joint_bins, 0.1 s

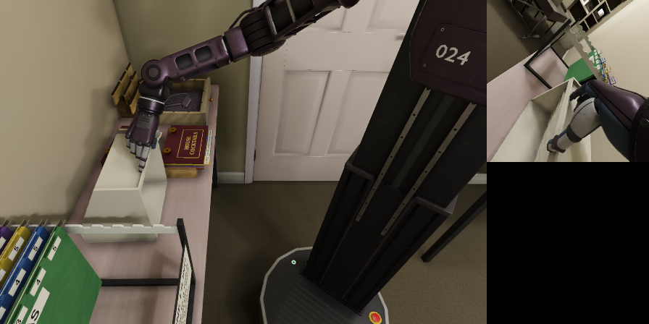R joints -26 45 30 68 97 -55 -94, 281 -529 962, 17 -14 -98, 85 52 7, 54, tips 12 -8 103, 13 80 106, 5 37 62, -8 34 55, -18 32 50. Torso joints 912. Base. Camera 551 -32 1466, -57 -42 -70, -61 79 3

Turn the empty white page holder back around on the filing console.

128 128 128 128 128 128 128 161 128 128 128 128 128 128 128 128 128 128 128 128 128 128 128 128 128 128 128
